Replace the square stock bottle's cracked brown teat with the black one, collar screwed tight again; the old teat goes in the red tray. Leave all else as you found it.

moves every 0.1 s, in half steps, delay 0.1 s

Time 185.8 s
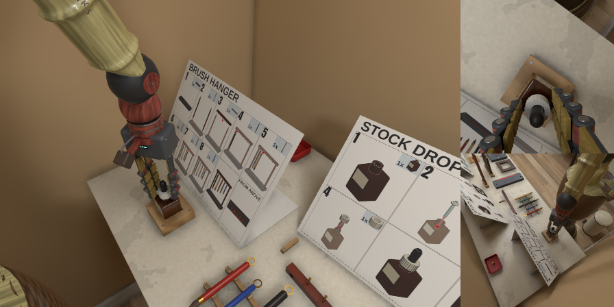C542 R460622349499600500400499509038e434463303

R499498496501388499500
R499498499501388499500
R500496497500390500500
R500496497500390500500
R500498497500388500500
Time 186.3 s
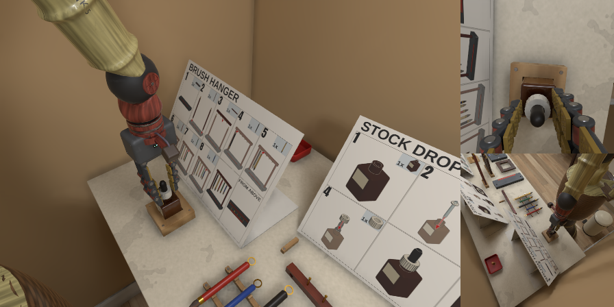C542 R460622349500600500443500418038e434463302

R499498499500388500495
R499496499500390500500
R500496497500398500500
R499496496501434501500
hold
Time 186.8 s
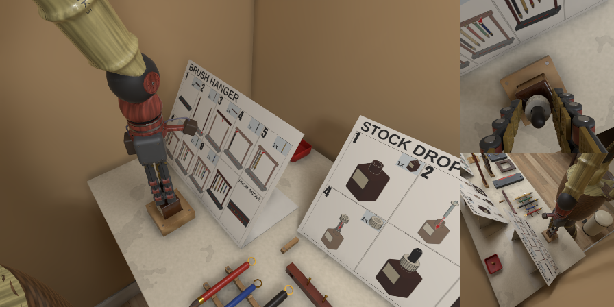C542 R460622349500600500536500407034e434463303

hold
R499496499500500500487
hold
hold
hold
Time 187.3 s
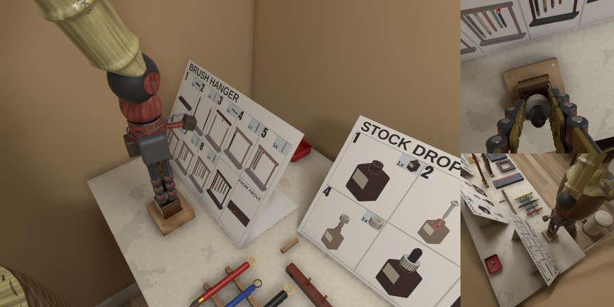C542 R460622349500600500541500409028e434463303

hold
hold
hold
hold
R500498497501548499500
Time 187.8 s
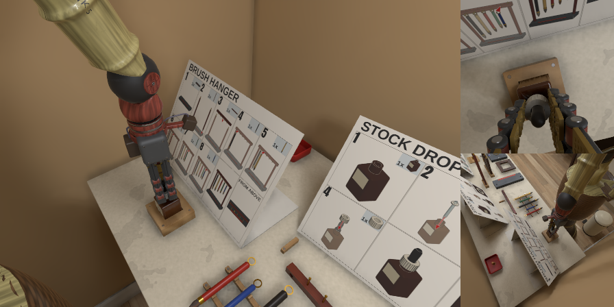C542 R460622349500600500540500409028e434463303

R500498497500594500500
R500498497500610500500
R500498497499610499490
R500498497499610499500
R500498497500612500500
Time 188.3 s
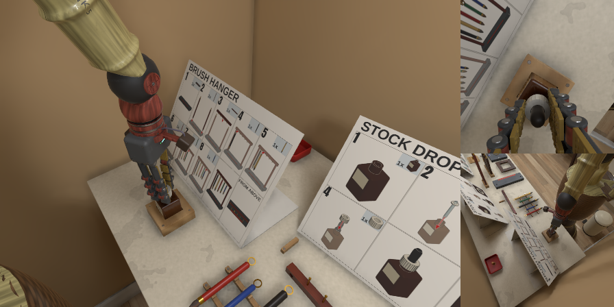C542 R460622349500600500448500415028e434463303

R499498496500612500500
R500498497499612499500
R499498499499610499500
R499498499500610500500
R500498497500612500500
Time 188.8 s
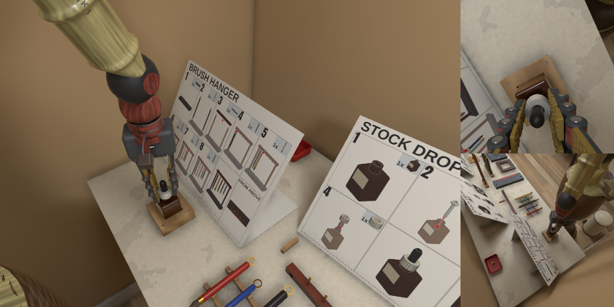C542 R460622349500600500400500502027e434463303

R500498497500612500500
R500498497500612500500
R499498499500612500500
R499498499500612500500
R499498499500610500500
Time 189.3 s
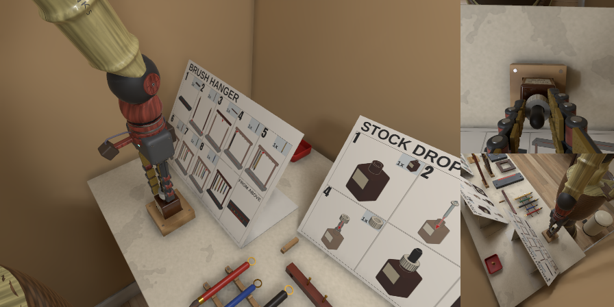C542 R460622349500600500452500588027e434463303

R500498497500610500500
R500498497500612500500
R500498497500612500500
R499498496500612500500
R499498496500612500500
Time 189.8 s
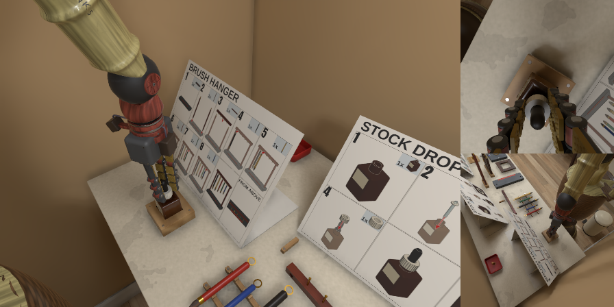C542 R460622349500600500552500585027e434463303

R499498496500610500500
R500498497500610500500
R499498499499604499510
R499498499499566499500
hold
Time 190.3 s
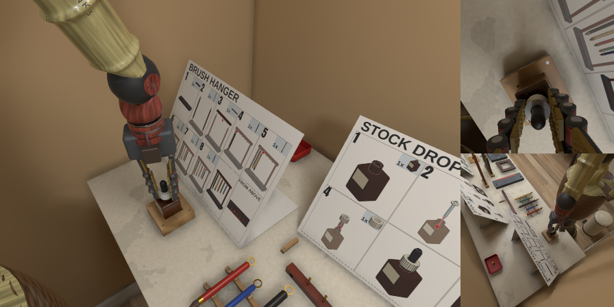C542 R460622349500600500599500512027e434463303

hold
R500498497500500500500
hold
hold
hold
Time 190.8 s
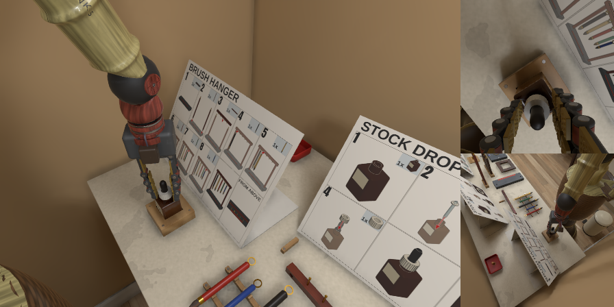C542 R460623349500600500599500510038e434463303

R497496497501492499500
R500496497500454500500
R500496497500412500500
R500496497501392501500
R499496499501388501500
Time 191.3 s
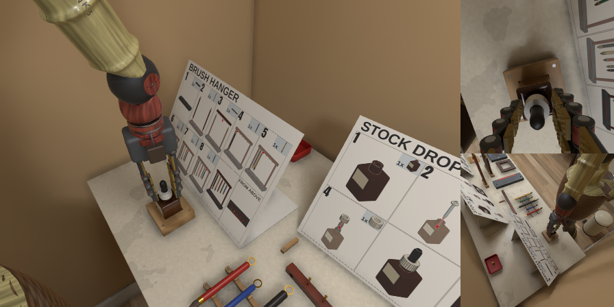C542 R460623349500600500579500561038e434463303

R499496499500388500500
R500496497500390500500
R500498497500390500500
R500498497500388500500
R499496499500388500500
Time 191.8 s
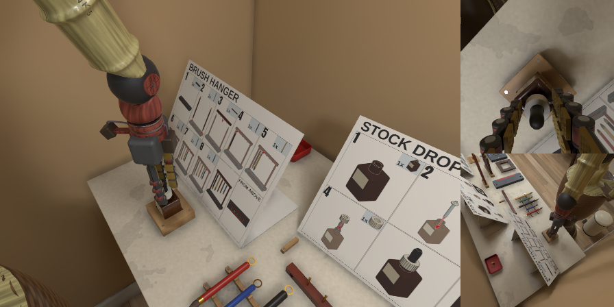C542 R460623349500600500487500599038e434463303

R499496499501390501500
R500496497501390501500
R499498496500388500500
R500496497500388500500
R499496499500388500500
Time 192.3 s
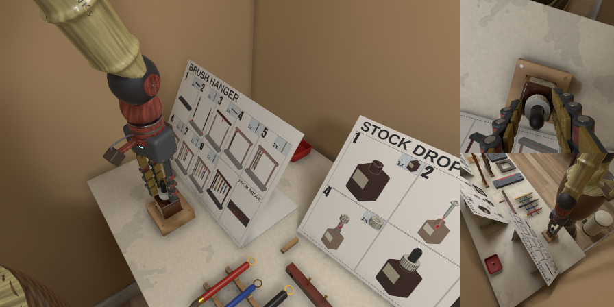C542 R460623349500600500408500539038e434463303

R500496497500390500500
R499498496500390500500
R500498497500388500500
R499498499500388500500
R499496499501390501500
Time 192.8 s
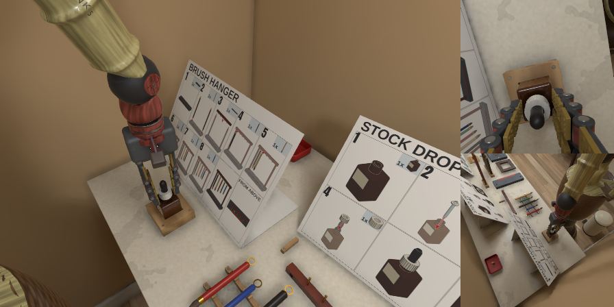C542 R460623349500600499420500439038e434463303

R500496497501390501495
R500496497501388499500
R500496497501396499500
R497496497500436500500
R499496499500478500500
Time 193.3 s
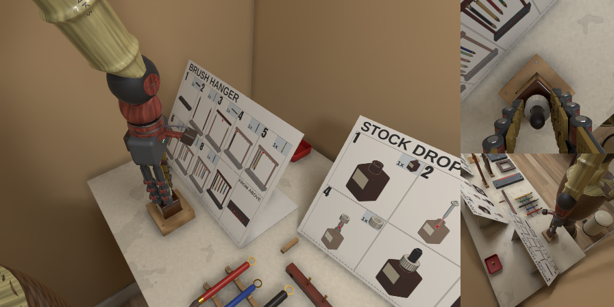C542 R460622349500600500498500400033e434463303

R499498499
R500498497500500500468
hold
hold
hold
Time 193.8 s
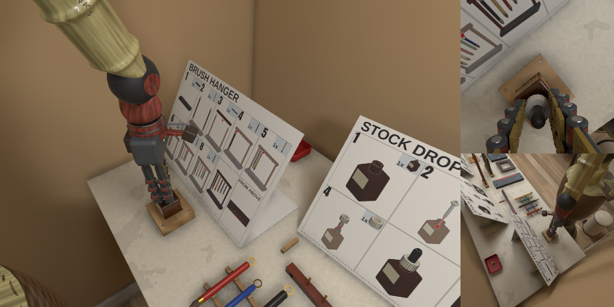C542 R460623349500600500500500400028e434463303

hold
hold
hold
hold
R499496499500546500500
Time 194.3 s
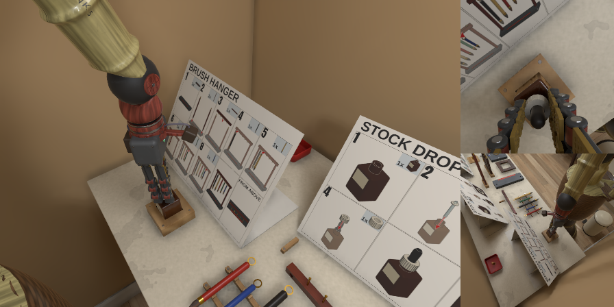C542 R460623349500600500500500400027e434463303

R499496499500594500500
R499496496500610500500
R499496496500610500500
R500496497500612500500
R500496497500612500500
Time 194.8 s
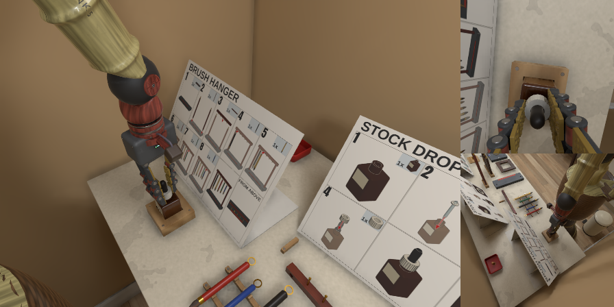C542 R460623349500600500417500444027e434463303

R500496497500612500500
R500496497500610500500
R500496497499610499500
R500496497499612499500
R500496497500612500500
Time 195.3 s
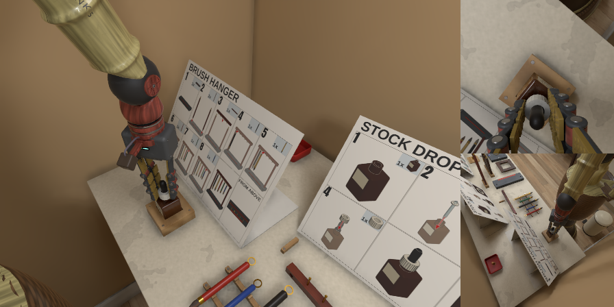C542 R460623349500600500410500543027e434463303

R500496497500612500500
R499496496499610499500
R499496496499610499500
R500496497499612499500
R500496497499612499500
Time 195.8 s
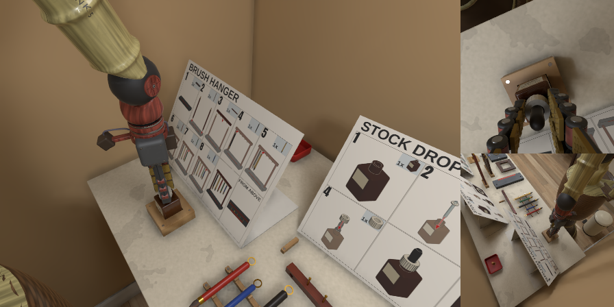C542 R460623349499600500492500600027e434463303

R500496497499612499500
R499498496501608499500
R499496496501586499500
R500496497499564499500
R499496499497556500500
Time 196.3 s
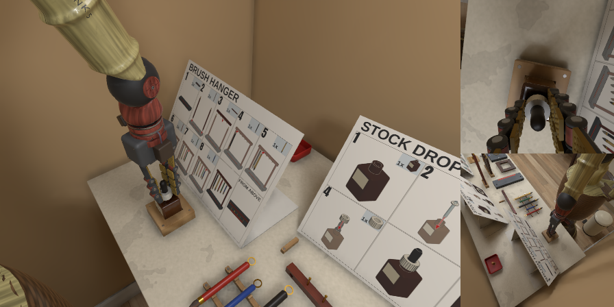C542 R460623349500600501571500570027e434463303

R500496497500554500500
R499496496500554500500
R499496496500554500500
R499496496500556500500
R499496496500554500500
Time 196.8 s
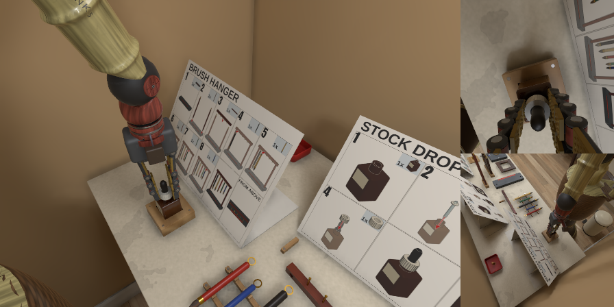C542 R460623349500600500596500529028e434463303

R499496496500536500500
hold
hold
R500496497500502500512
hold
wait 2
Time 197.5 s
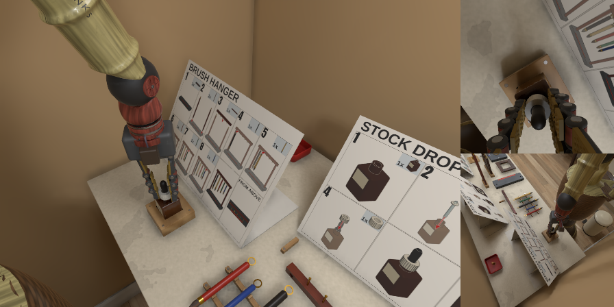C542 R460623349500600501599500515027e434463303

hold
hold
hold
hold
R499494499500500500540
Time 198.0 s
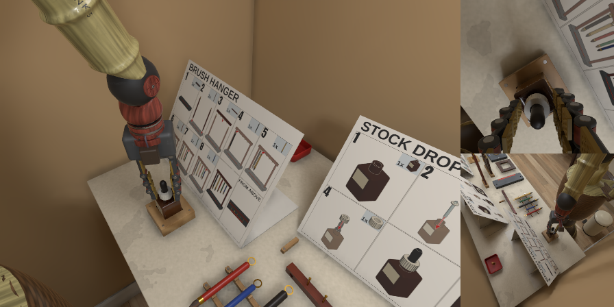C542 R460623349500600500599500514040e434463303

R499476499500500500540
R500454497500500500540
R500430497500500500540
R499414496500500500540
R499408499500500500532
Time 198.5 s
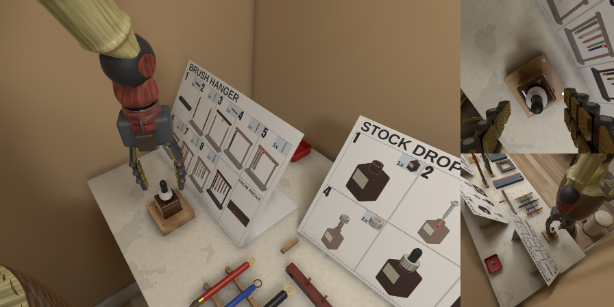C542 R460610349500600501599500514076e429456295

R500410500
R500420497
R500432497
R500448497
R499464499
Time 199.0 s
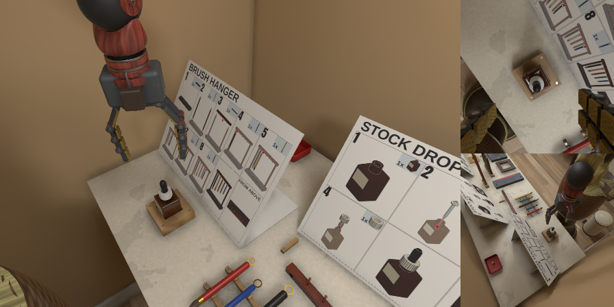C542 R460590349500600501599499514099e423448283

R499480499499500501500
hold
R500498497
hold
hold
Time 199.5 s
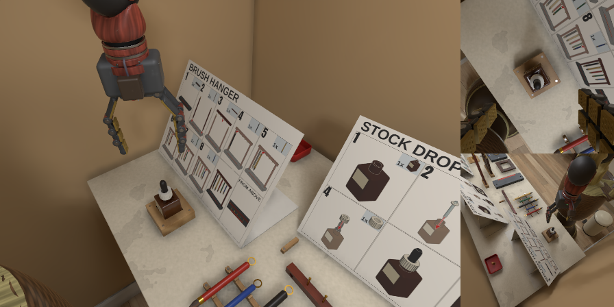C542 R460588349500600500599500514099e422447283

hold
hold
hold
hold
hold
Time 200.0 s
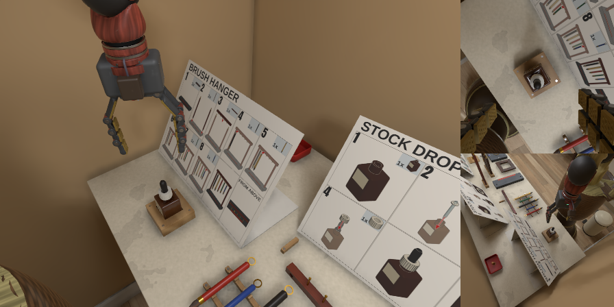C542 R460588349500600500599500514099e422447283

hold
